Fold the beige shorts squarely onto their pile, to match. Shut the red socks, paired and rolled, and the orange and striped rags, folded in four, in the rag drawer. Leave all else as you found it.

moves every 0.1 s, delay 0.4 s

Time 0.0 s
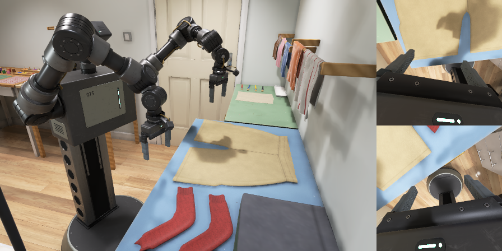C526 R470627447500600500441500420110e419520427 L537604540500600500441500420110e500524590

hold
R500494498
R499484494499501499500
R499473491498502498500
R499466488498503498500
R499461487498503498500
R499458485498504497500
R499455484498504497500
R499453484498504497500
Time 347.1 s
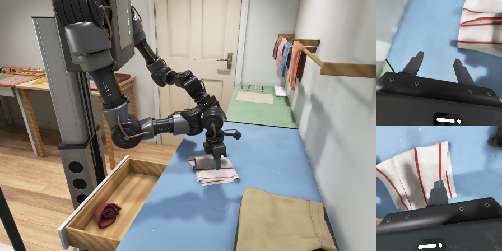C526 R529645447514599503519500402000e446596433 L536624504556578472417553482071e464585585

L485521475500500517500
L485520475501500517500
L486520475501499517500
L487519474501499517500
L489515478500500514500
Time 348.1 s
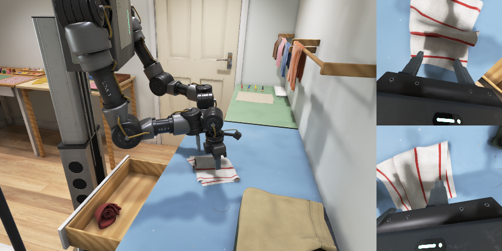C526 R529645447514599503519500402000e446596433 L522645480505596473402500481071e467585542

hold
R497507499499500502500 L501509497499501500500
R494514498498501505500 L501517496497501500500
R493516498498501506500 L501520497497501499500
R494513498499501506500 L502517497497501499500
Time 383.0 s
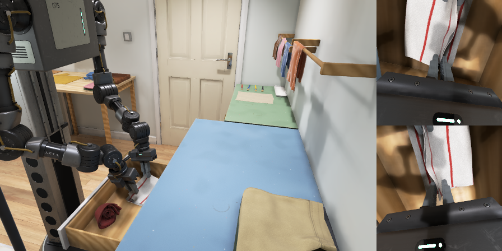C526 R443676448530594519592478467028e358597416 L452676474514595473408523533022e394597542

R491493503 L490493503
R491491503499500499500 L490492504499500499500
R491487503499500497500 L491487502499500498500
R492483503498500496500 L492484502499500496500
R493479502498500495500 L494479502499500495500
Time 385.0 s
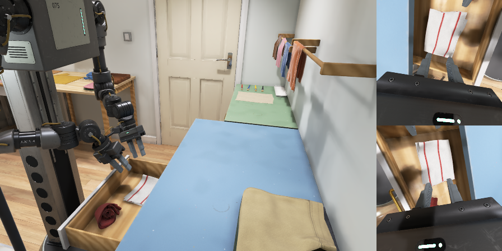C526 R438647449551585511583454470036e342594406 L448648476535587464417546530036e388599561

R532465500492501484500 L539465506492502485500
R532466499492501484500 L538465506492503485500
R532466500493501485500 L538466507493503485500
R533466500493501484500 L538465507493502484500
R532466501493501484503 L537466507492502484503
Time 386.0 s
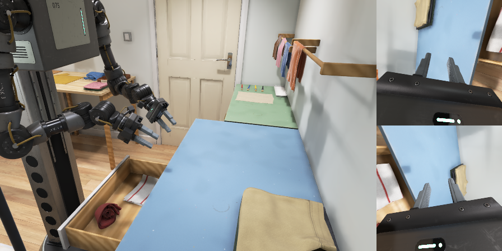C526 R469615450586550493549414483042e358598418 L484615483566550444453586520039e402596576

R528467501493500484503 L534467507492502485500
R528467501493501484500 L534466507492502485503
R528466501493501485500 L533466507493502485500
R527467501493501485500 L532467508493502485500
R526467501493500485500 L532468507493502485500
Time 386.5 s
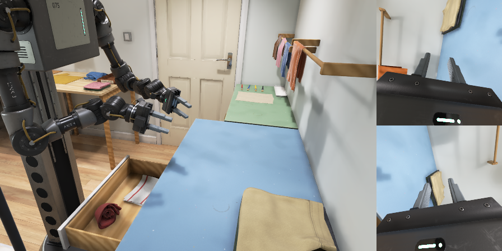C526 R484598450596525488525403494042e368598422 L502598486573524436477597510042e413592581

R526468501493500484500 L531468507493503485500
R526468500493501485503 L530468507493503485500
R525468501493501485500 L530468507492502484500
R524468502493501485500 L530469507492502485503
R524470502493500484500 L528470507493502485500
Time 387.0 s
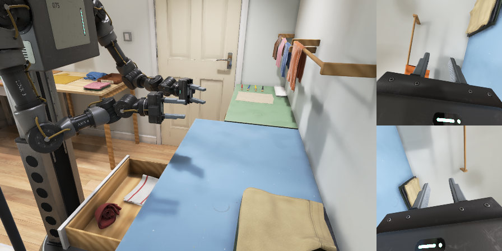C526 R498582451599498485499400506045e380597424 L518582490573497432503600498045e423588583

R523470501493500484500 L527470507493502485500
R522471501493500485500 L527470507493502485500
R521472501493501485500 L526471507493502485500
R520472502493501485500 L525472507493503485500
R519474502493501485503 L523474507493503485500
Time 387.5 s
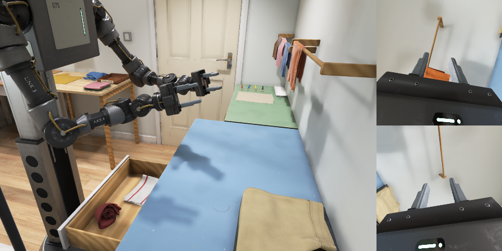C526 R510566451594470486472406518048e393593425 L533566493566470431528595485048e434583579

R518475502494500485500 L522475507493502485503
R516478501494500486500 L519478505493502486500
R509486501496500491500 L511486503495501491500
R503495500 L504494501
hold
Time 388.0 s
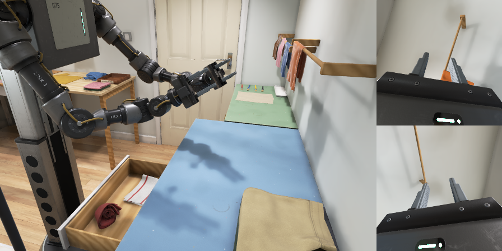C526 R521551452581443491447420530048e410585428 L546551497550444434553580472048e450574569

hold
hold
R500501500500500500500
hold
hold
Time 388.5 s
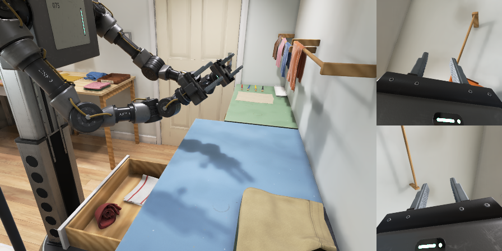C526 R524548452576436493441426533051e414583430 L549548498545437436559574468051e454570564

hold
hold
hold
R501501500 L500502500
R501505499e503504498 L500506500e500505499
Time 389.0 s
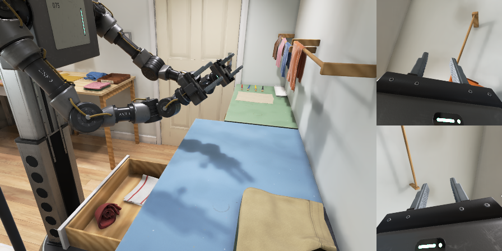C526 R524548453576436493441426533051e414583430 L549548498545437436559574468051e454570564

R500512500e503511498 L500512499e501512499
R499519500e501519499 L500518500e501519500
R500524500e500522501 L500524500e501522499
R500527500e500523503 L500527500e500522498
R500526500e500522502 L500526499e500522498
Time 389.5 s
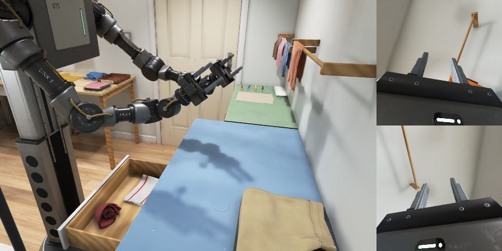C526 R524550453576436493441426532051e415584429 L549550498545437436559574468051e454572564

R500523500e500522501 L500522500e500522499
R500521499e500522500 L500522500e500522500
R499522500e500522500 L499522500e500522500
R499521500e500522500 L500521500e500521500
R500521500e500522500 L500521500e500521500
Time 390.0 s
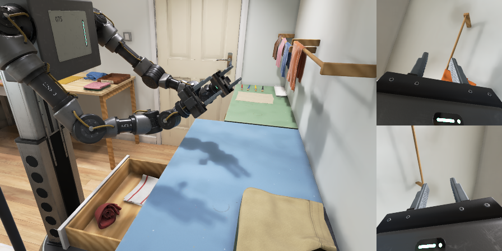C526 R524561453576436493441426533051e414593430 L549561498545437436559574468051e454581563

R500522500e500522501 L500522500e500522499
R500521500e501522500 L499521500e500522500
R500521500e501522500 L500521500e500522500
R500521499e501522500 L500521500e501522500
R500522500e500523500 L500522500e501522500
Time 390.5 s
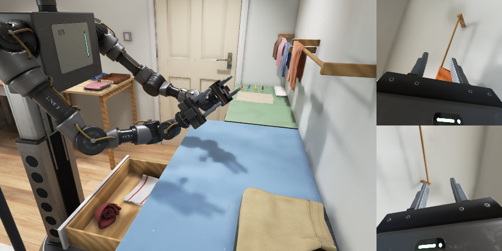C526 R524572453576436493441426533051e414604430 L549572498545437436559574468051e454591563

R500522500e500523500 L500522500e500522500
R499521500e500522500 L500521500e500522500
R499518500e501521498 L499517500e500522501
R500511500e501518497 L499511500e500518503
R500505500e501510498 L500505500e500510502
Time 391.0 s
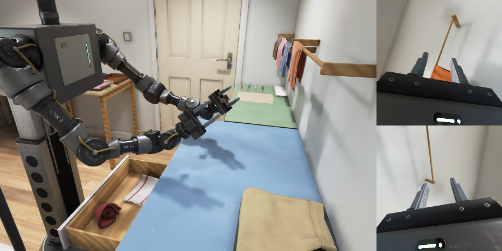C526 R524583453576436493441426533051e414615430 L549583498545437436559574468051e454602563

hold
hold
hold
R500500500
hold
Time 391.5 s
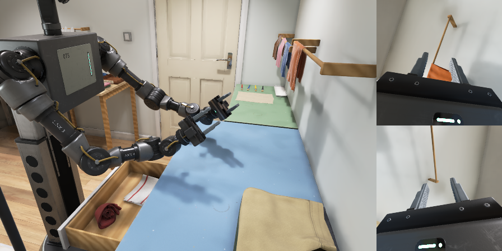C526 R524589453577436493441426532051e415624429 L549589498545437436559574468051e454612564

B502500504
B508500516
B515500532
R502502502 L502502503 B522501547
R503502503 L502502504500500500500 B528502559
B533502567
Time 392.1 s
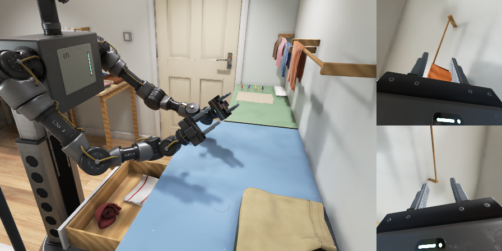C526 R524589453576436493441426532051e415624429 L549589498545437437559574468051e454611564

R501500502 B534502568
L500500500 B534502570
B532502568
B529502560
B524501549
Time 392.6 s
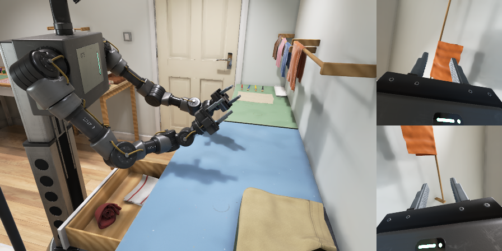C526 R544589488576436509436426520051e446624444 L560589538557437447564574481051e452612584

L499499498 B517501534
R499499496 B509500519
L499498496 B507500503
R498499496 L499498497 B515500487
B529500474
